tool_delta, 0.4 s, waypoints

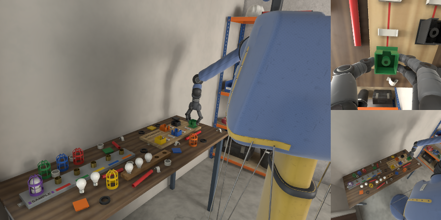R 274 678 1743, 0 100 2, -76 -2 65, 51, tips 0 -37 176, 15 37 178, -15 37 178. Base. Camera 744, 2 32 95, 100 -5 0

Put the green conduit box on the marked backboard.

R502501500500500500485t500531489i500475493m500475493 B500500500
